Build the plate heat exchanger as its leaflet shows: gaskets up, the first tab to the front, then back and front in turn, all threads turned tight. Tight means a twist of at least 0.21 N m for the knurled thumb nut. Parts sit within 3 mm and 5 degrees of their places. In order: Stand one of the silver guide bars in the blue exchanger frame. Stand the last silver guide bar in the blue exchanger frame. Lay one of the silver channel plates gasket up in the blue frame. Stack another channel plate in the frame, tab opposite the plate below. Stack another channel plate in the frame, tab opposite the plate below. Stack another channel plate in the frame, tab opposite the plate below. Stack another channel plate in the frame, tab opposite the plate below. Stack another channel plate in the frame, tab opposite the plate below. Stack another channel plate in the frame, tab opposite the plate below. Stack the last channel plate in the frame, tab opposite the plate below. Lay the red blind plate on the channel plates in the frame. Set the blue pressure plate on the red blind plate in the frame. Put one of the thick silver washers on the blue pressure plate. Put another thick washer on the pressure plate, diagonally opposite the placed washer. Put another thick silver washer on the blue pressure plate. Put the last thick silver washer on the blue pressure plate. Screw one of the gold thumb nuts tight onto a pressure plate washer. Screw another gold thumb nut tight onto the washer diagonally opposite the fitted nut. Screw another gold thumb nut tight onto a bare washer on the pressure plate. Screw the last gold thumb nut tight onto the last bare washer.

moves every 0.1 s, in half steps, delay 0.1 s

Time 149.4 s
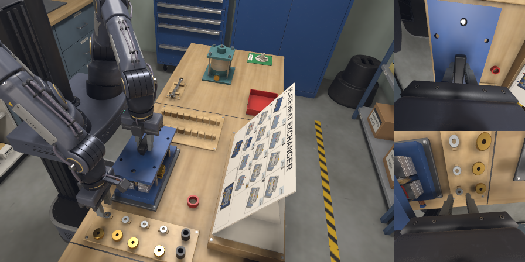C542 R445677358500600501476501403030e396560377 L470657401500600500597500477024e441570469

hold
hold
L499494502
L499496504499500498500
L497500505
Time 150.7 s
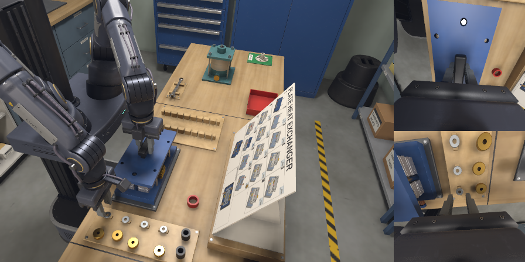C542 R445677359500600501476501403030e396560377 L470662402500600500597500477024e441571468

L499504502
L499504502
L499504502
L497504503
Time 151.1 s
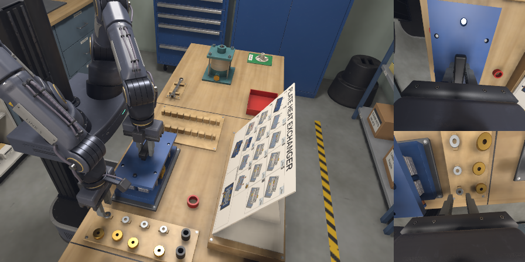C542 R445677359500600501476501403030e396560377 L470664402500600500597500477024e441571467

L497504503
L499504502
L499504502
L499504502
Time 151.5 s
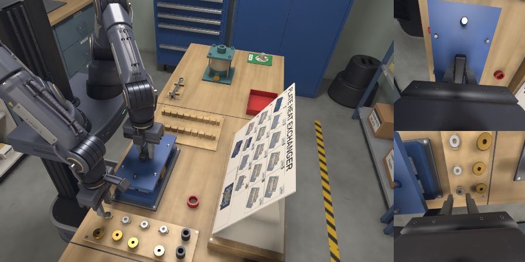C542 R445677359500600501476501403030e396560377 L470667402500600500597500477024e442572467

L499502502
hold
R499498502
L499492502500500500500
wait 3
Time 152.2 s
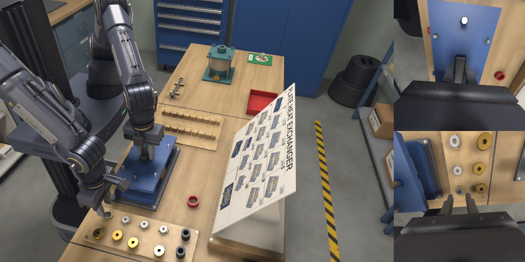C542 R445677359500600501476501403030e396560377 L470668402501600500597500476024e442573466

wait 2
R498508501
R500518500
R499530502
R499536502
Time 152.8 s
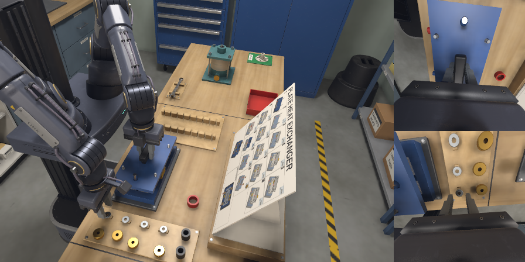C542 R445680358500600500476501403030e397561376 L470668402501600500597500477024e442573466

R499530502
R499518502
R499506502
R499502502498500501470 L499498502500500500526
